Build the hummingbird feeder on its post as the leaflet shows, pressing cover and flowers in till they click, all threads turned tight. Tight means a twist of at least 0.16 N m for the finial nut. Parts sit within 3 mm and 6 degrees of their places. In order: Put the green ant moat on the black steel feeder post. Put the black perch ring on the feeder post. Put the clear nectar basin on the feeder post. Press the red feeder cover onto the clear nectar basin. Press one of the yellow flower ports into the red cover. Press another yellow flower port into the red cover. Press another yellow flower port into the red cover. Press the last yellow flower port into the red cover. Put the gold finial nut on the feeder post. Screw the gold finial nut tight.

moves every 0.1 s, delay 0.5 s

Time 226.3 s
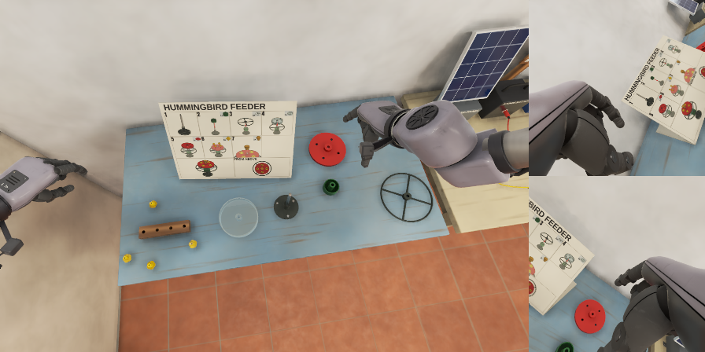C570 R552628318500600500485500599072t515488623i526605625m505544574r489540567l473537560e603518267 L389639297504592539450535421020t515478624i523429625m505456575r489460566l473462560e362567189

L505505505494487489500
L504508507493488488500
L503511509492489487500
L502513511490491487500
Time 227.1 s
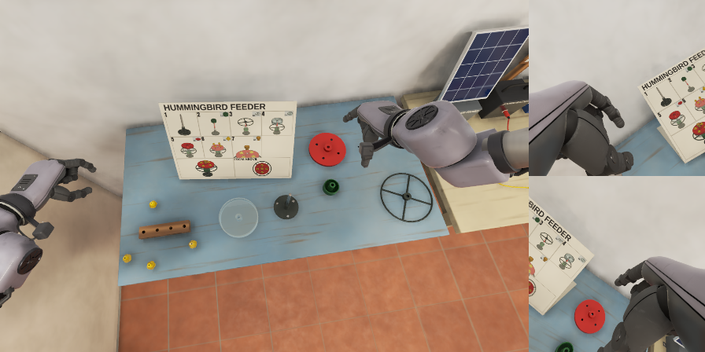C570 R552628318500600500485500599072t515488623i526605625m505544574r489540567l473537560e603518267 L395643299521593529504529404020t515478624i523429625m505456575r489460566l473462560e378613180

L513516516490499485500
L511511512493500489500
hold
L500501500
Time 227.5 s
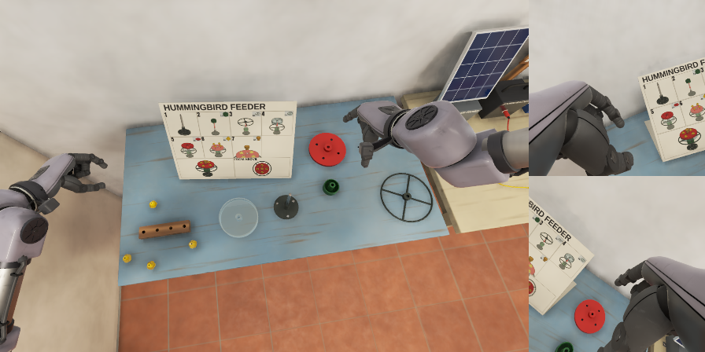C570 R552628318500600500485500599072t515488623i526605625m505544574r489540567l473537560e603518267 L397649304537591518516513402020t515478624i523429625m505456575r489460566l473462560e386625189

L499500500500500500500
hold
L500500500
L506503504497500496500
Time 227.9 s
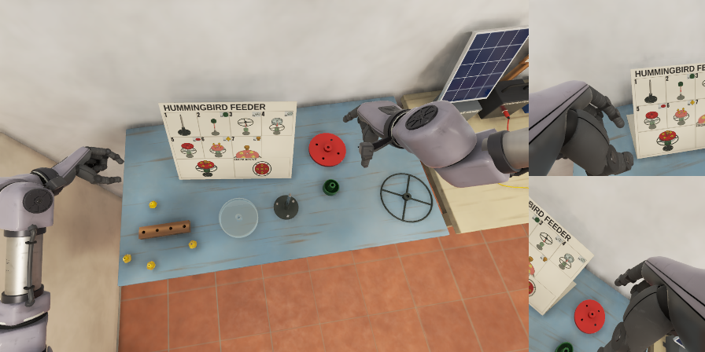C570 R552628318500600500485500599072t515488623i526605625m505544574r489540567l473537560e603518267 L402654309553584508518498402020t515478624i523429625m505456575r489460566l473462560e395633202

L516507511494502490500
L517506512494502490500
L508503506497501495500
hold
